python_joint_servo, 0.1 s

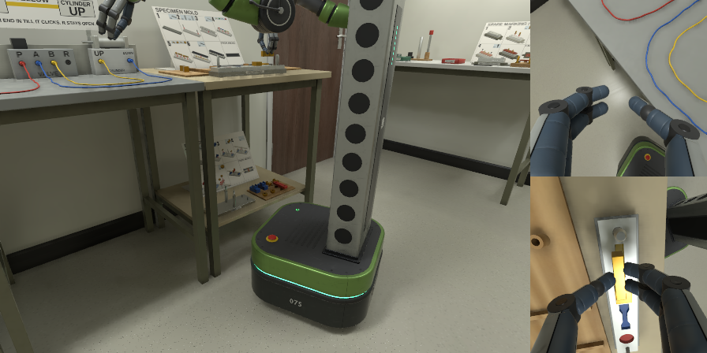R joints -17 -23 138 -22 -87 -144, 337 -176 943, -7 3 -100, -92 39 8, 7, tips 0 -11 145, 12 13 146, -12 13 146. L joints 51 1 121 44 -107 73, 423 508 994, 38 32 -87, 46 -88 -12, 24, tips 0 21 145, 12 -20 146, -12 -20 146. Torso joints 679. Base. Camera -309 1108 974, 42 -82 -39, -89 -46 1
right.servo_j([-0.304, -0.394, 2.405, -0.388, -1.516, -2.507])
right.gripper.move(0.007)
right.move_thumb(0.000, -0.011, 0.145)
right.move_index(0.012, 0.013, 0.146)
right.move_middle(-0.012, 0.013, 0.146)
left.servo_j([0.892, 0.021, 2.110, 0.762, -1.863, 1.279])
left.gripper.move(0.024)
left.move_thumb(0.000, 0.021, 0.145)
left.move_index(0.012, -0.020, 0.146)
left.move_middle(-0.012, -0.020, 0.146)
torso.move(0.679)
base.move(0.000, 0.000, 0.000)

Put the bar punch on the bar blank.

right.servo_j([-0.314, -0.416, 2.344, -0.383, -1.466, -2.478])
right.gripper.move(0.000)
right.move_thumb(0.000, 0.007, 0.136)
right.move_index(0.012, -0.004, 0.139)
right.move_middle(-0.012, -0.004, 0.139)
